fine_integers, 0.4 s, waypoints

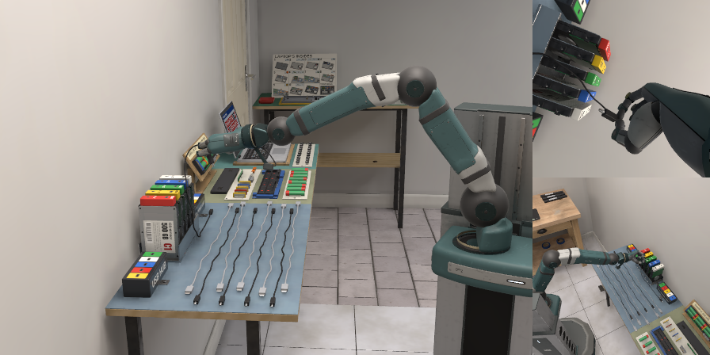R 248 -713 255, -32 -87 -36, 90 -40 16, 0, tips 17 37 107, 22 51 108, 6 44 67. Base. Camera 1588 312 681, -81 -50 -29, -52 85 -2
24816,-71258,25513,18440,10559,-11153,0,1680,3749,10677,2182,5123,10841,614,4429,6663,0,0,0

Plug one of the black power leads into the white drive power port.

25630,-80080,26071,16028,10332,-13601,0,1852,4383,10363,2043,4568,10490,614,4427,6868,-3,0,-10
